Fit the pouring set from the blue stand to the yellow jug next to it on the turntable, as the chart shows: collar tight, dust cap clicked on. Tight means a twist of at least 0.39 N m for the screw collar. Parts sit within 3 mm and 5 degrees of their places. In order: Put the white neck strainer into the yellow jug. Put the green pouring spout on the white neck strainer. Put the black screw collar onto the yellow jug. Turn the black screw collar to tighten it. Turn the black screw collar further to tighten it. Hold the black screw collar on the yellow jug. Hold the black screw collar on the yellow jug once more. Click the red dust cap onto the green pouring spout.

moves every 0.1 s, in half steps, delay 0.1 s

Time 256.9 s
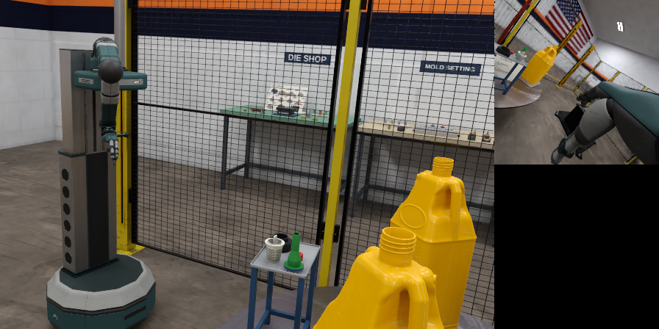C514 R361625731519588456527453416096t515488623i521606624m504606625e362529719

hold
R513498489501498498500
R532498472502494497500
R554496455502490497500
R573494446503486495500
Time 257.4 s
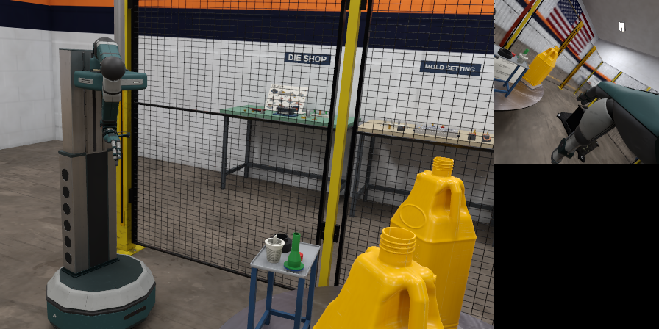C514 R366625728521588458529453417096t515488623i521606624m504606625e364526719

R585492445506486495500
R593492448507486493500
R597490456506484495500
R601490464506484495500
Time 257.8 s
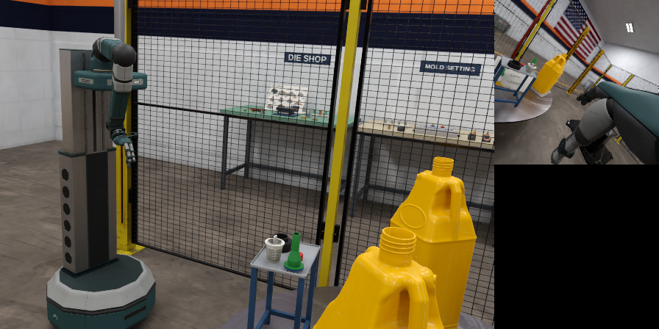C514 R385624716529589464536455418096t515488623i521606624m504606625e374512722

R600488487507484493500
R594486515509482491500
R586486544510480493500
R577484564510480493500
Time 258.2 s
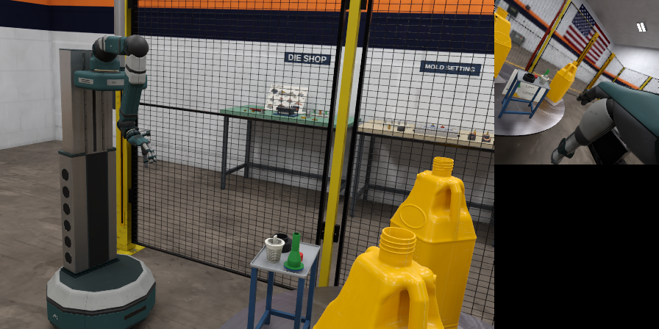C514 R405621716537589473544458421096t515488623i521606624m504606625e385503729

R571482577510480493500
R566482583512478494500
R562482588513478495500
R558480590513480495500
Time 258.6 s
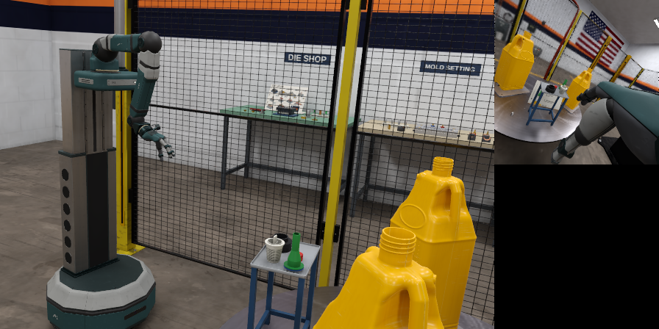C514 R420618732544589487554462425096t515488623i521606624m504606625e397499741

R552480593513480495500
R548478595512480496500
R544478597512478496500
R538476598512480496500
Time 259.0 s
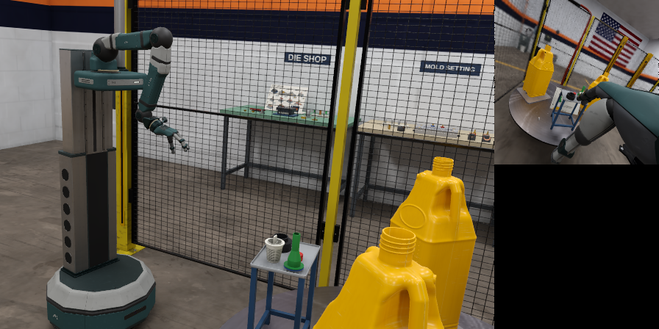C514 R431613752548588502564467430096t515488623i521606624m504606625e406493755

R532476601514480498500
R528476603513480499500
R525474603513478499500
R524474605514480500500
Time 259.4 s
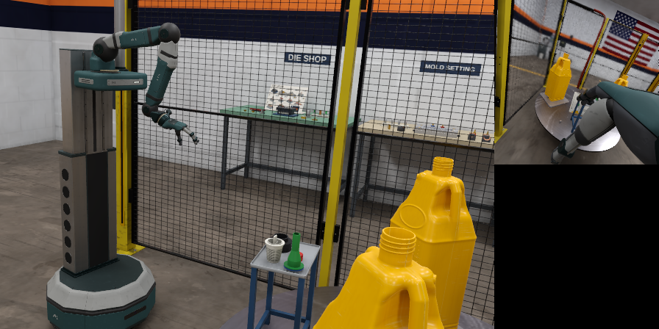C514 R437608774547586517573472438096t515488623i521606624m504606625e412487771

R522472604514480500500
R519472604513480502500
R516472605513480502500
R516472605512480504500
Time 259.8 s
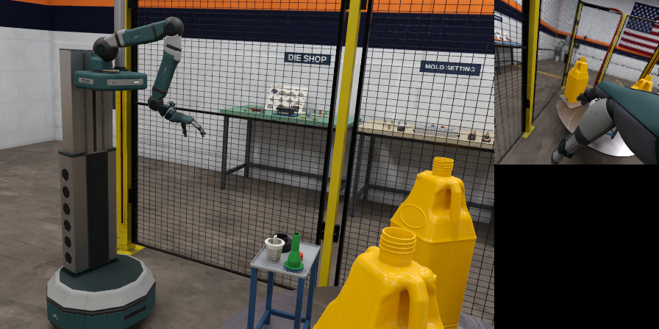C514 R441602796543585532582479447096t515488623i521606624m504606625e413480788

R512470604510480503500
R506470605510480503500
R501470606512480504500
R495470607511482505500
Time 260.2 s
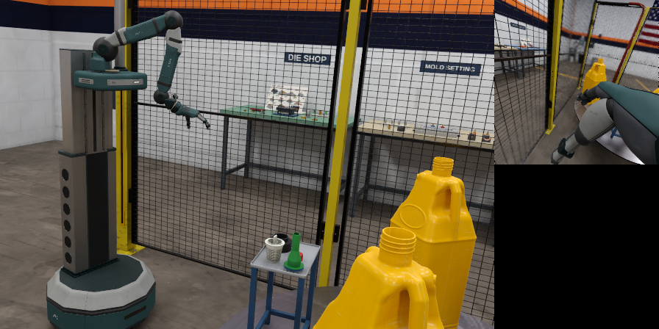C514 R443596818535582544589484458096t515488623i521606624m504606625e410472804

R489470605511482505500
R485470604511482505500
R479470603510482507500
R473470601510482507500
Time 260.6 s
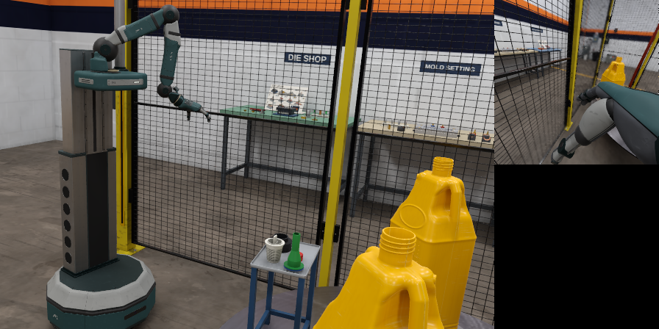C514 R441590837527580553594490467096t515488623i521606624m504606625e403465817

R467470599508482506500
R463470597507482507500
R465474581507486507500
R469478564507488505500
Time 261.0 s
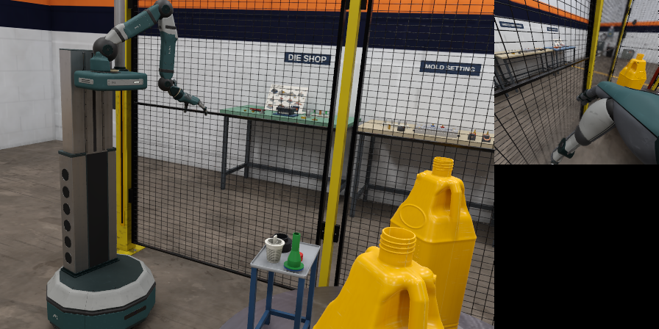C514 R433583860514578561598498481096t515488623i521606624m504606625e394458827

R479486539503492502500
R490494517
hold
hold
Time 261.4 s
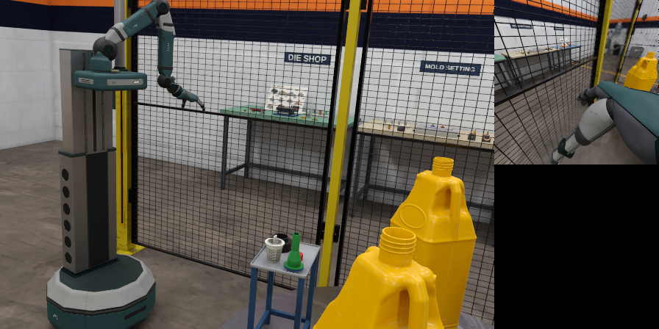C514 R430581867510577563599500485096t515488623i521606624m504606625e389455831

hold
Rm500498500
Ri498500500m500481499
R500500500i496500500m500456485
Ri495500500m501444462
Rm502458456
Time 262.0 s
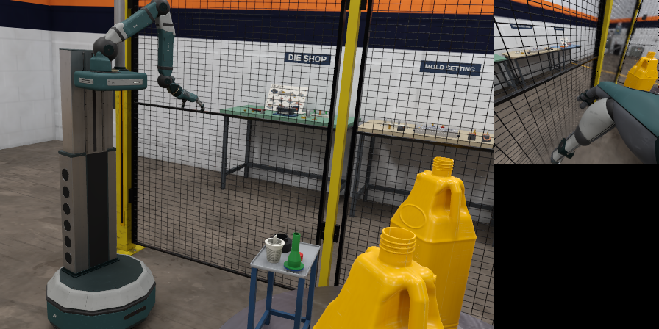C514 R430581867510577564599500485092t515488623i519606624m504585623e389455831

Ri498500500m502481468
hold
Rm501498493
Rm500500495
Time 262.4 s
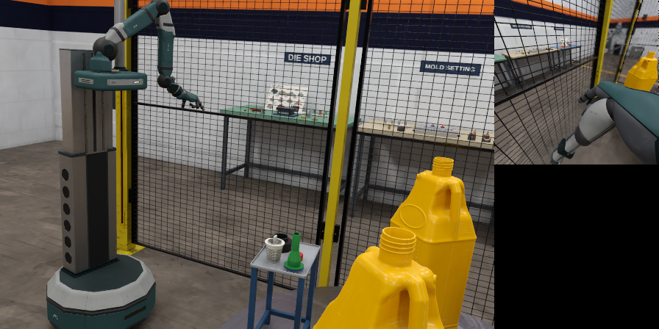C514 R430581867510577564599500485072t515488623i516605624m506544579e389455831

R500502500
R500512500e500512500
R500522500e498522499
R500532500e498532499
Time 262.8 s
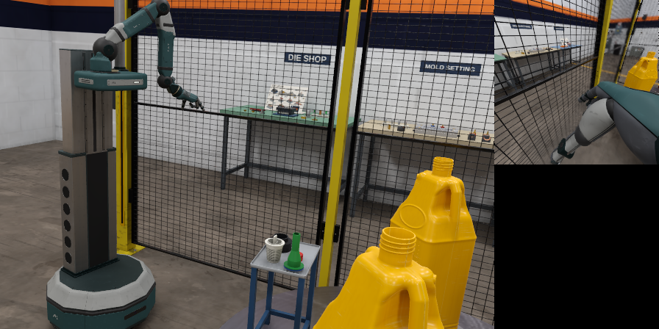C514 R430582867510577564599500485072t515488623i516606624m506544574e389456832

R500542500e502542501
R498552499e507552505
R500550500e505550503
R500544500e502544501
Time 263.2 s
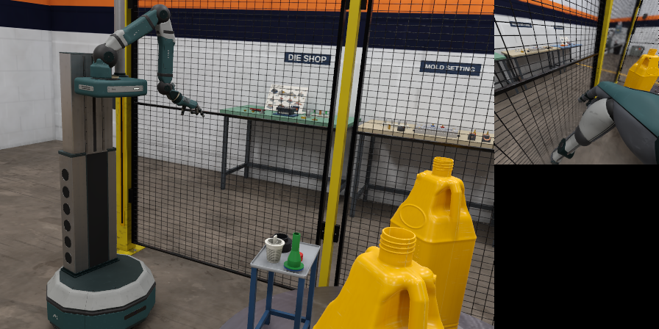C514 R429591867510577564599500485072t515488623i516606624m506544574e390465832

R498542499e500540500
R498542499e500542500
R500542500e500542500
R500540500e498540499
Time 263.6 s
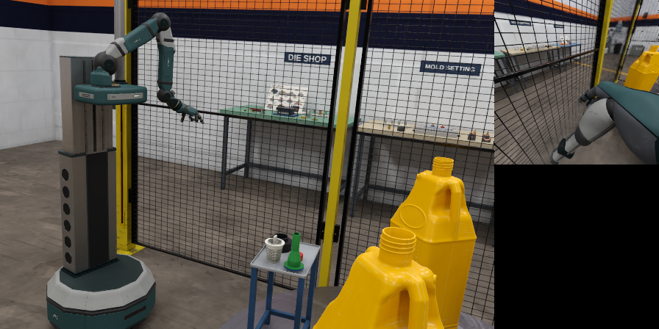C514 R429600867510577564599500485072t515488623i516606624m506544574e390474832

R498540499e498540499
R498542499e500542500
R500544500e502544501
R500542500e500542500
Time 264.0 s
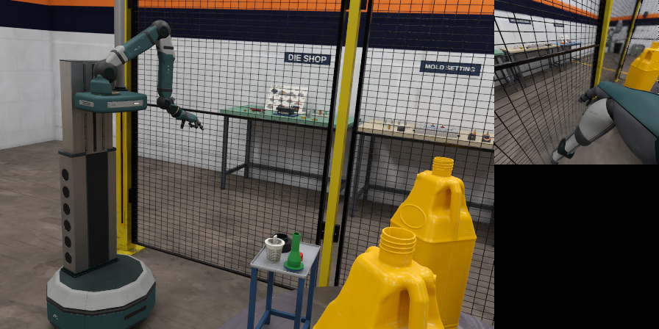C514 R429609867510577564599500485072t515488623i516606624m506544574e390483832

R500540500e498540499
R500542500e500542500
R500542500e500542500
R500542500e500542500
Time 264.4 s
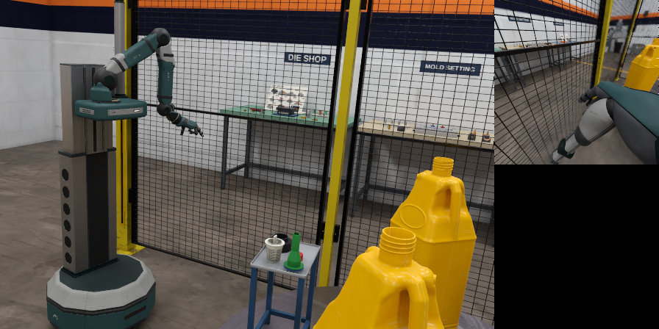C514 R429617867510577564599500485072t515488623i516606624m506544574e390492832

R498540499e500540500
R498538499e498538499
R500532500e493532495
R500522500e492522494
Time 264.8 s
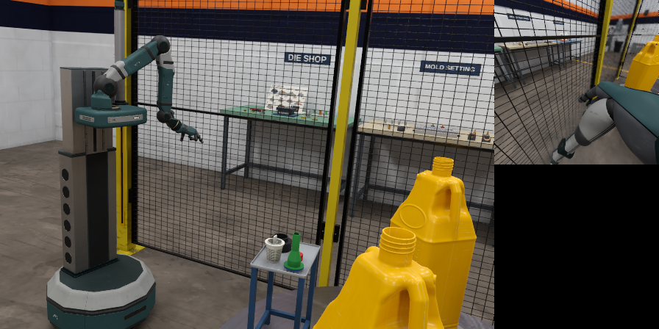C514 R429627867510577564599500485072t515488623i516606624m506544574e390501832

hold
hold
hold
hold
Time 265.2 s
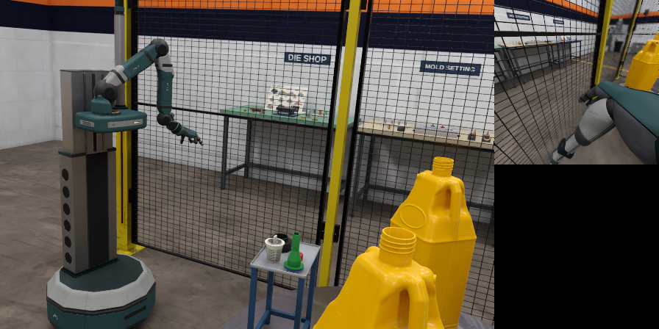C514 R429630867510577564599500485072t515488623i516606624m506544574e389504831

hold
hold
B503500497
B509500492
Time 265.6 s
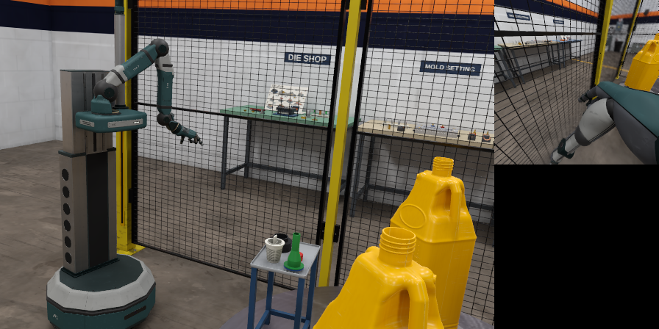C514 R429630867510577564599500485072t515488623i516606624m506544574e389504831

B516500486
B523500480
R501500498 B529499474
R501500498 B536499468
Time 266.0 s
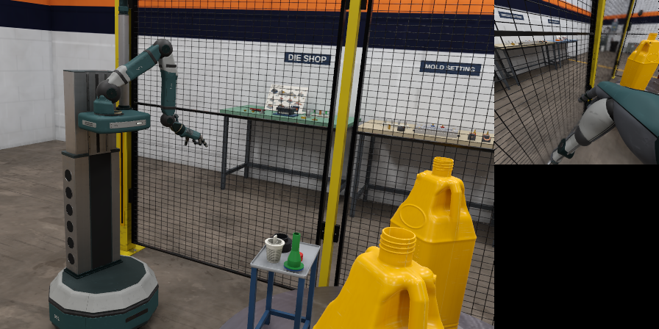C514 R438630857513577563598500481072t515488623i516606624m506544574e395504825

B542499464
B548498459
B553498452
B557497450
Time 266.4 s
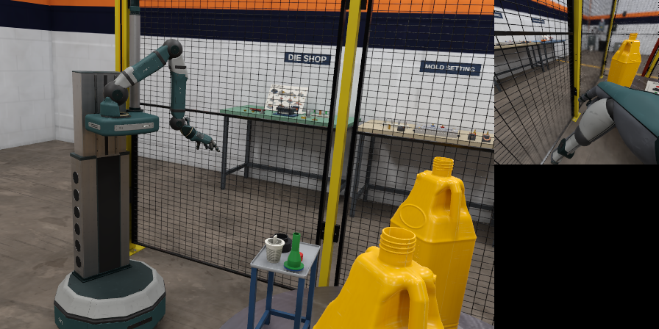C514 R458630831520577561595500469072t515488623i516606624m506544574e410504806

R500500497 B561497446
B566496443
B569496441
B571496440
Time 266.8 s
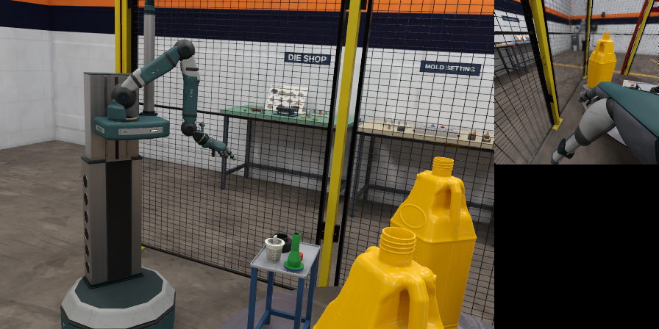C514 R480630790530577557589500454072t515488623i516606624m506544574e428504774

B572496438
B574495436
B574495436
B574495437
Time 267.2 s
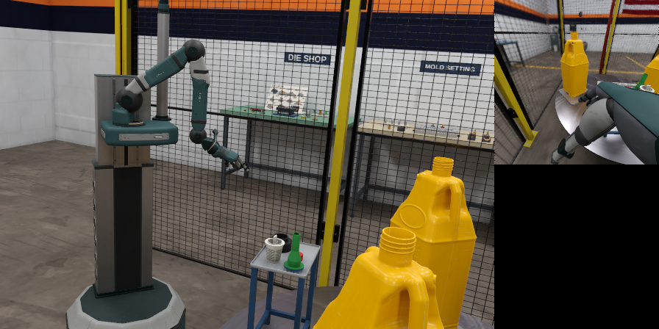C514 R498630740540577550578500438072t515488623i516606624m506544574e443504734

B573496438
B571496439
B569496440
B566496442
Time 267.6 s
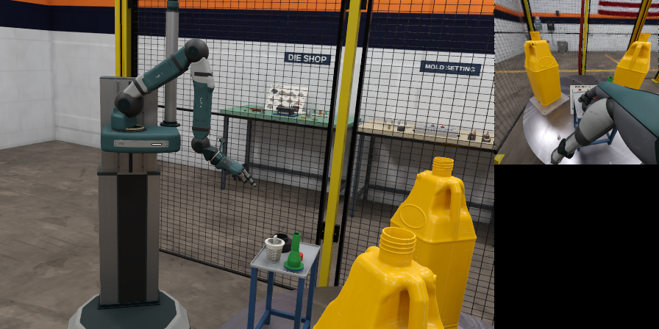C514 R505630687549577542566500425072t515488623i516606624m506544574e451504691

B563496446
B559497450
B553497455
B548497458
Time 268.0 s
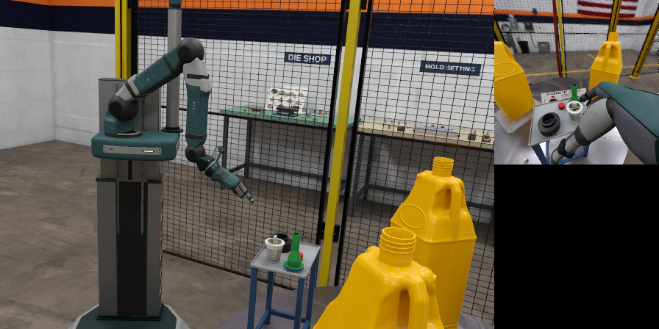C514 R503630641555577534553500415072t515488623i516606624m506544574e450504653

B543498463
R500500500 B537498470
B531498474
B525499480
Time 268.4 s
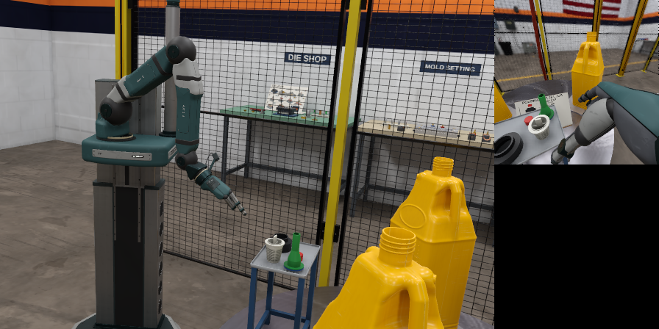C514 R499630614558577528544500410072t515488623i516606624m506544574e446504627

B518499488
R500498503 B510499493
B505499498
B507499506
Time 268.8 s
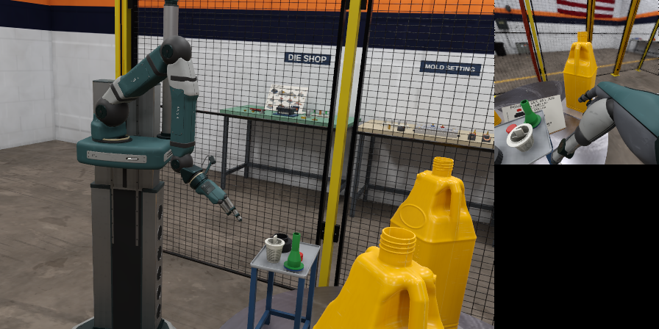C514 R496630601559577526540500408072t515488623i516606624m506544574e444504616

B516499517
B528500532
R500502497 B539501548
B548502561
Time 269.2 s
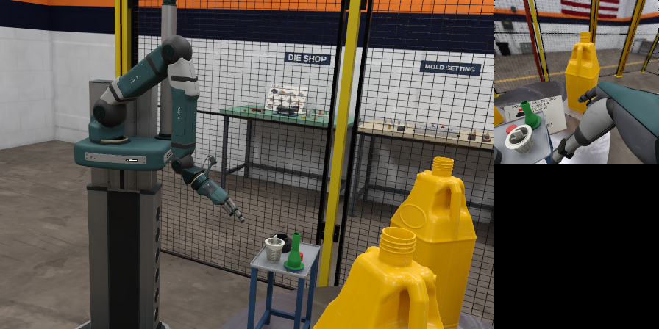C514 R497630599558577527543500410072t515488623i516606624m506544574e445504612

R502500501 B555503569
R502500501 B561505576
R502500501500500500500 B566506581
B569506582
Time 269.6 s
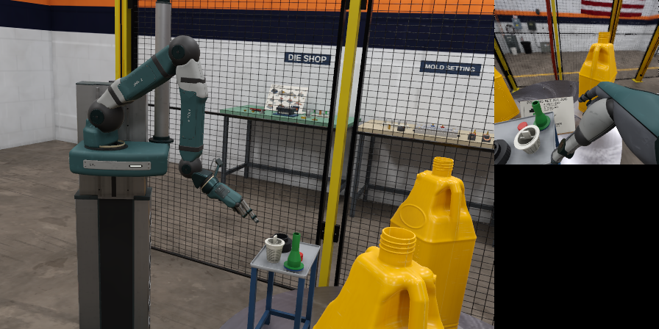C514 R508630597551576539561500421072t515488623i516606624m506544574e452504601

B569506580
B567506578
B562506572
B556505563
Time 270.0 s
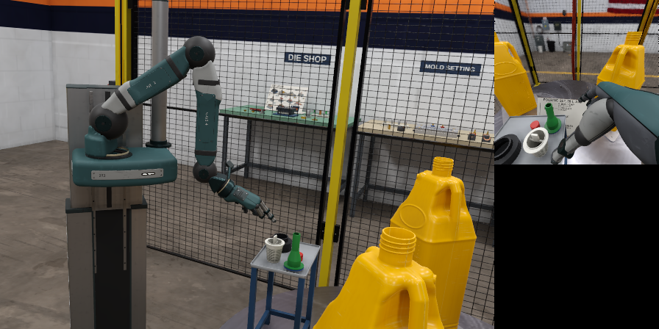C514 R518630598542576549576500435072t515488623i516606624m506544574e465504589

R499500502 B549504552
B540503541
B529503530
R499498502 B518502518
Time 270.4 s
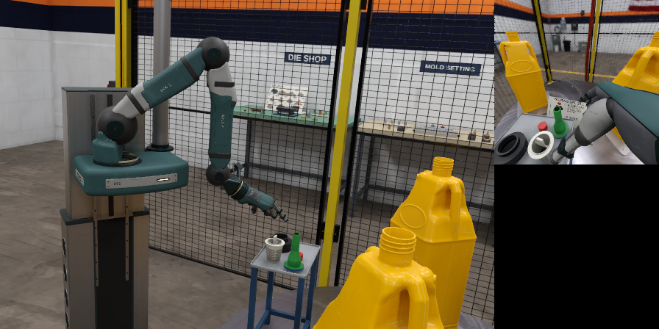C514 R527630600532576556587500450072t515488623i516606624m506544574e475504582

hold
R500500497
hold
hold
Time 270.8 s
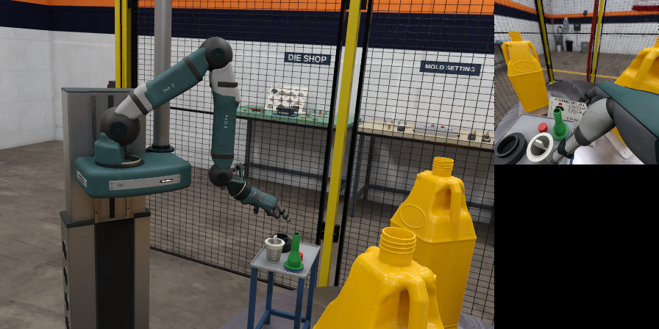C514 R528630599532577556587500451072t515488623i516606624m506544574e478504580

hold
hold
R500502503t500501500i500499500 B500500500
R504516512497496500500t500512501i499489501
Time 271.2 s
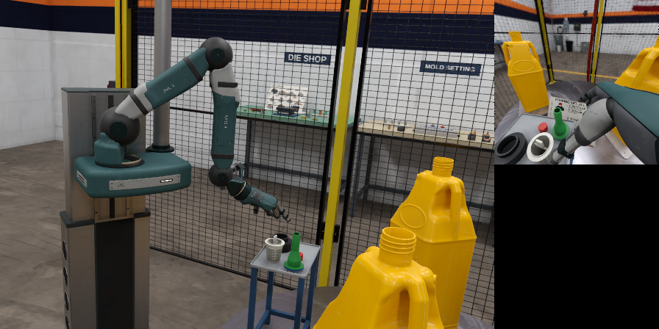C514 R528630599532577556587500451072t515488623i516605624m506544574e478504580

R508532527495490504500t500512501i499489501
R512554545495488504500t500515501i500485501
R517566556499486502500t500513500i500486500
R515562552500488500500t500513500i500487500
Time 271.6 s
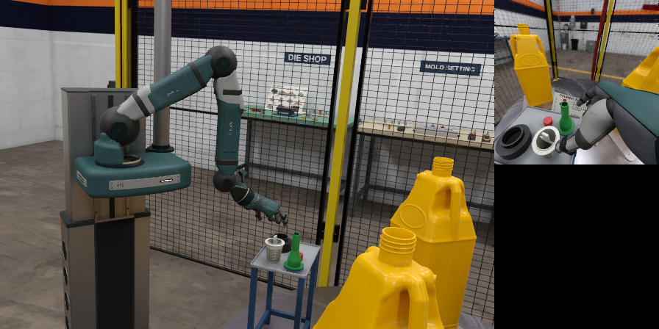C514 R530639606526579556591500458050t515502624i515591625m506544574e481510584

R510548541500492500500t500513500i500488500
R505526523500494500500t500505500i500496500
Rt500512499i501489499m500500498
R500500500500500500500t500502500i500497500m500499500
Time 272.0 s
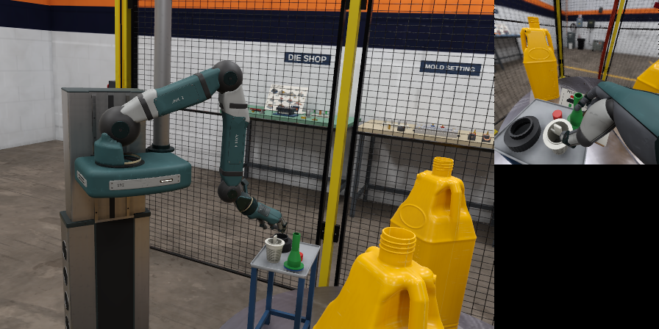C514 R532647614523579557593500463031t515515624i515578625m506544574e486520590

Rt500502500
Rt500505499i500494499m500499500
Rt499500500i500501500m500501500
Rt500499500m500501500
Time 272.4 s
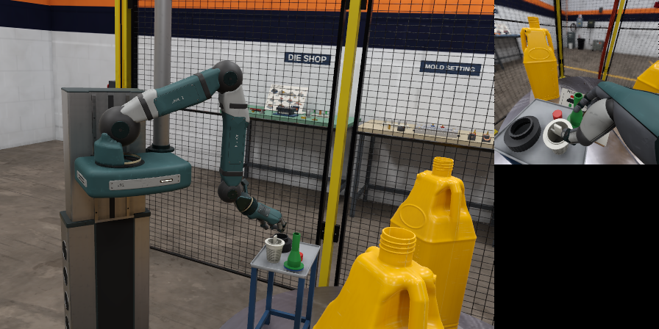C514 R532647614523579557593500462022t515521624i515572625m506543574e486520590

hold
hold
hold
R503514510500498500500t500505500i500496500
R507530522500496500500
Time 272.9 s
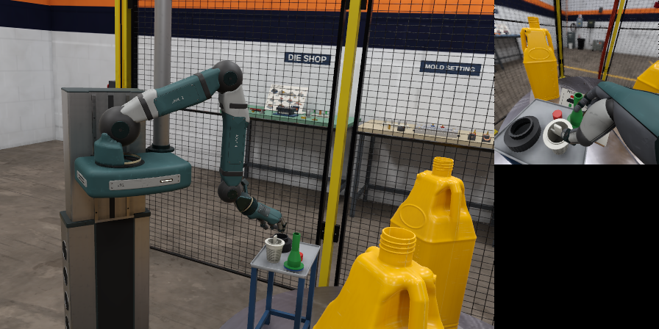C514 R532647614523579557593500462026t515518624i515575625m506544574e486520590

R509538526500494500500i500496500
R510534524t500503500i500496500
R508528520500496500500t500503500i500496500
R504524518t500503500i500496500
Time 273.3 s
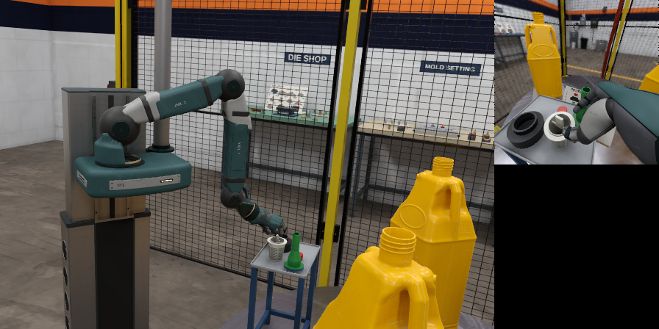C514 R534654619521579558594500465019t515523624i516571625m506544574e488527593

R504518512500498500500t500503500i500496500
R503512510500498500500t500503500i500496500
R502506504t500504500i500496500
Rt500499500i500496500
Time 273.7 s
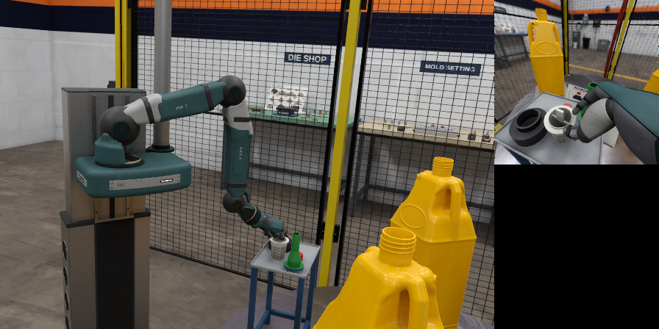C514 R535658621520579558594500467014t515526624i516567625m506544574e489531595

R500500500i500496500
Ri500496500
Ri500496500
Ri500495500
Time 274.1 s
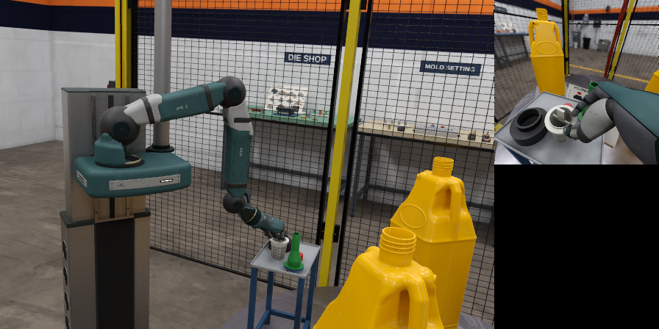C514 R535659622520579558595500467012t515526624i516561625m506544574e489531595

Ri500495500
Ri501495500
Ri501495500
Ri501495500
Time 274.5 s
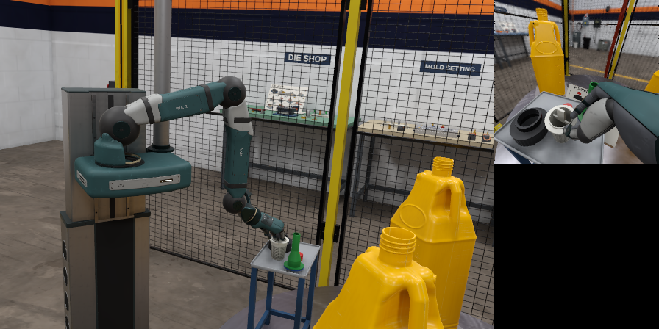C514 R535659622520579558595500467009t515526624i516556626m506544574e489531595

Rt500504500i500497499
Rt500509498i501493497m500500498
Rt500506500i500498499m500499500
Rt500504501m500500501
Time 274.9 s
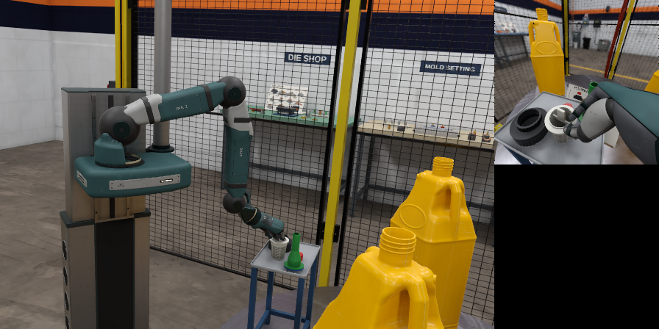C514 R535659622520579558595500467005t515527624i517551625m506544574e489531595

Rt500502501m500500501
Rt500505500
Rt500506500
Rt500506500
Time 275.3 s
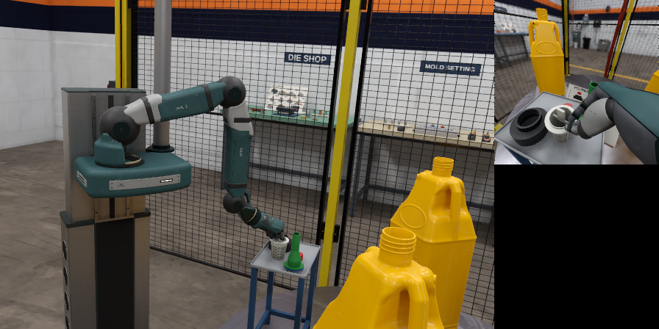C514 R535659622520579558595500467000t515533625i517546624m506544574e489531595

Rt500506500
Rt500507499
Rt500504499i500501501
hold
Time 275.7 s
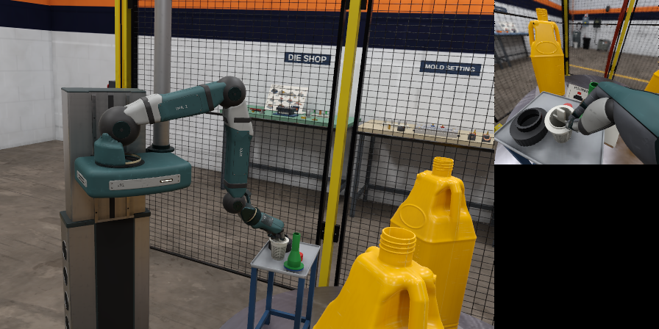C514 R535659622520579558595500467000t515536625i517548625m506544574e489531595

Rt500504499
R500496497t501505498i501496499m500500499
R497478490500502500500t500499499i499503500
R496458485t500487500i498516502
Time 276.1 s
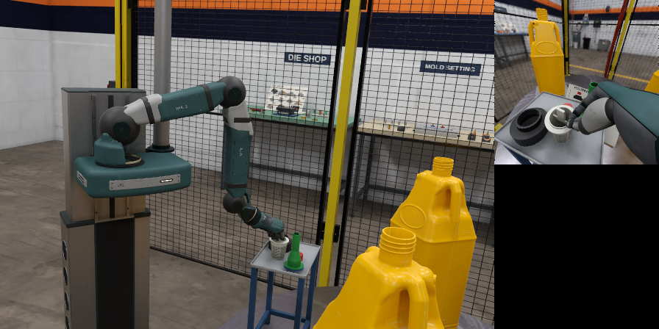C514 R535659622520579558595500467000t515539625i517551625m506544574e489531595

R504446488500502500500t500482501i498522501m500500501
R512448496500502500500t500482500i498523500
R512468501i500513498
Ri500508498
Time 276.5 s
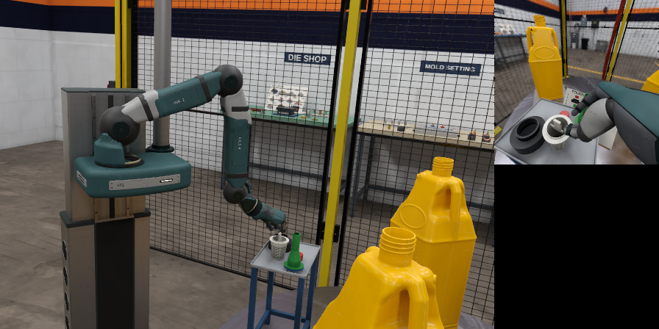C514 R536649619521579558594500466018t515523625i515568627m506544574e486522593

hold
hold
hold
hold
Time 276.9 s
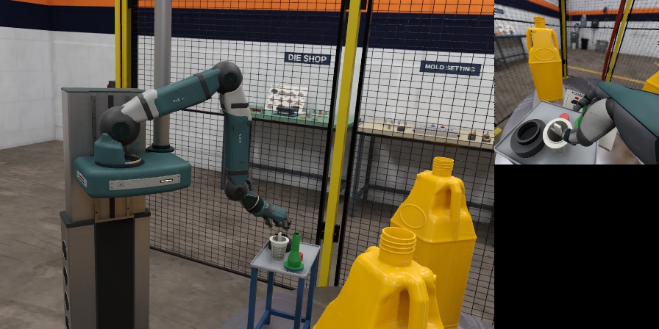C514 R536647620521579558594500466027t515518624i515576625m506544574e485521592

hold
R505514511500498500500t501506500i500495500
R507530522500496500500
R509536526500496500500
R509534526501496498500t500504500i500496500
